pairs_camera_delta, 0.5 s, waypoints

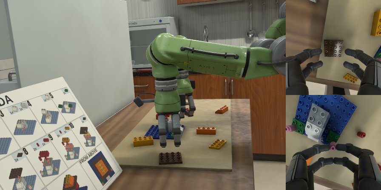R 147 84 1128, 9 98 20, -26 -17 95, 11, tips 18 -14 130, 18 13 130, -18 7 128, -18 -7 128. L 76 131 854, 8 98 20, 5 -20 98, 53, tips 18 34 134, 18 -35 134, -18 -35 134, -18 34 134. Base. Camera 366, -8 -98 -20

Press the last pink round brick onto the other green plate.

R: position x=-2 y=+6 z=+1 rotation rx=+0.0 ry=-0.2 rz=+0.4 grip=-11 thumb thumb_x=+0 thumb_y=+5 thumb_z=-2 index index_x=+0 index_y=-8 index_z=-4 middle middle_x=+0 middle_y=-2 middle_z=-1 ring ring_x=+0 ring_y=+2 ring_z=+0 | L: position x=+1 y=-1 z=-1 rotation rx=+0.2 ry=+0.3 rz=+0.3 grip=-1 thumb thumb_x=+0 thumb_y=+0 thumb_z=+0 index index_x=+0 index_y=+0 index_z=+0 middle middle_x=+0 middle_y=+0 middle_z=+0 ring ring_x=+0 ring_y=+0 ring_z=+0 | base forward=-1 left=+0 turn_left=+0.0
